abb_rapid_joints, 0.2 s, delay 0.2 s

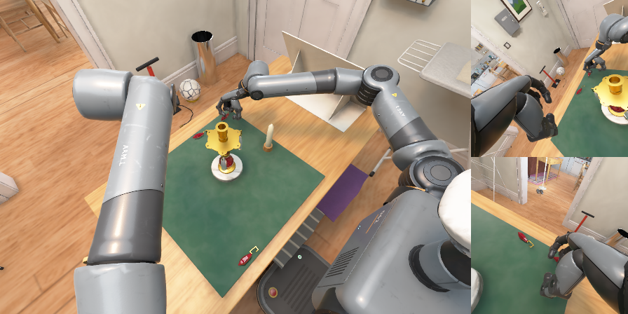R joints 83 61 -83 83 96 -48 41, 706 -172 84, -18 30 -93, 98 10 -16, 16, tips 17 24 108, 26 69 109, 6 44 75, -13 40 66. L joints 132 66 -109 90 121 -56 14, 642 130 348, 1 -1 -100, -87 50 -1, 10, tips 17 -28 108, 26 -65 109, 6 -44 75, -13 -40 66. Torso joints 584. Camera 240 243 762, 39 -37 -84, -72 -70 -3
T_ROB_R: MoveAbsJ [83.4,60.8,-83.3,83.2,95.6,-48.3,41.2], vmax, fine, tool0;
T_ROB_R: g_MoveTo 16.4;
T_ROB_R: Set_thumb [16.9,23.6,107.6];
T_ROB_R: Set_index [26.0,69.1,109.3];
T_ROB_R: Set_middle [5.6,43.7,74.6];
T_ROB_R: Set_ring [-13.1,40.4,66.2];
T_ROB_L: MoveAbsJ [132.0,65.9,-108.8,89.9,121.4,-55.5,14.4], vmax, fine, tool0;
T_ROB_L: g_MoveTo 10.4;
T_ROB_L: Set_thumb [16.9,-27.7,107.9];
T_ROB_L: Set_index [25.6,-65.0,109.2];
T_ROB_L: Set_middle [5.6,-44.1,75.2];
T_ROB_L: Set_ring [-13.1,-40.3,66.3];
Set_torso [583.7];

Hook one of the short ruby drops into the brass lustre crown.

T_ROB_R: MoveAbsJ [87.7,46.5,-95.4,67.3,78.9,-52.6,54.3], vmax, fine, tool0;
T_ROB_R: Set_thumb [16.9,23.9,107.6];
T_ROB_R: Set_index [25.6,68.7,109.2];
T_ROB_R: Set_middle [5.6,43.7,74.7];
T_ROB_R: Set_ring [-13.2,40.4,66.3];
T_ROB_L: MoveAbsJ [132.1,65.9,-108.7,90.0,121.5,-55.6,14.6], vmax, fine, tool0;
T_ROB_L: g_MoveTo 10.6;
T_ROB_L: Set_thumb [16.8,-27.8,107.8];
T_ROB_L: Set_index [25.9,-65.0,109.2];
T_ROB_L: Set_middle [5.6,-44.1,74.4];
T_ROB_L: Set_ring [-13.2,-40.3,66.4];
